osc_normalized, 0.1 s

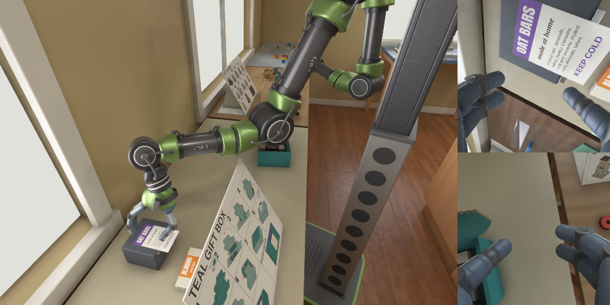R 436 -221 1052, 55 15 -82, 26 -97 0, 46, tips 0 -32 145, 12 31 146, -12 31 147. L 365 689 989, 20 40 -89, -82 -43 -37, 61, tips 0 40 145, 12 -38 146, -12 -39 146. Base. Camera -80 925 1554, 47 -67 -57, -83 -56 -3

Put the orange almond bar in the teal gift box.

[0.000, 0.000, 0.000, 0.000, 0.000, 0.000, 0.27, 0.000, 0.000, 0.000, 0.000, 0.000, 0.000, 0.000, 0.000, 0.000, -0.143, 0.009, -0.059, -0.125, 0.014, -0.050, 0.02, 0.000, 0.000, 0.000, 0.000, 0.000, 0.000, 0.000, 0.000, 0.000, 0.000, 0.000, 0.000]
